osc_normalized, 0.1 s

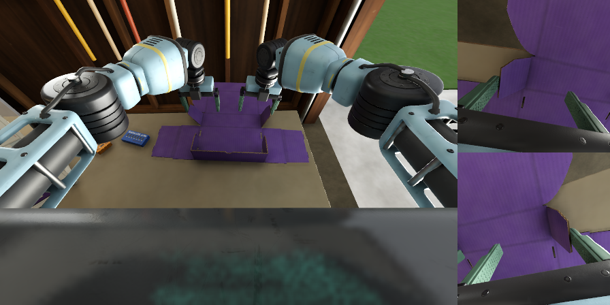R 634 -104 935, 3 10 -99, -6 -99 -10, 110. L 645 101 932, 3 -6 -100, -6 -100 6, 110. Base. Head 0 56. Camera 123 0 1399, 56 0 -83, 0 -100 0

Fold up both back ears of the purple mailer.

[0.000, 0.000, 0.000, 0.000, 0.000, 0.000, -1.00, 0.000, 0.000, 0.000, 0.000, 0.000, 0.000, -1.00, 0.000, 0.000, 0.000, 0.000, 0.000]
